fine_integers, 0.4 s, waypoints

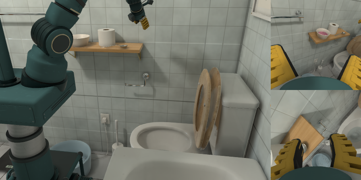R 605 -426 1141, 64 -12 -76, -57 -74 -36, 50. L 336 351 1254, 83 -52 -21, -53 -85 0, 87. Camera -685 -594 1327, 90 14 -42, 15 -99 -1
60535,-42598,114116,-26190,10613,-10254,4979,33615,35096,125414,21125,-6092,17124,8695

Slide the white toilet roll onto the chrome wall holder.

69120,-33979,114582,-25771,14954,-5512,4804,33620,35108,125408,21121,-6094,17122,8702
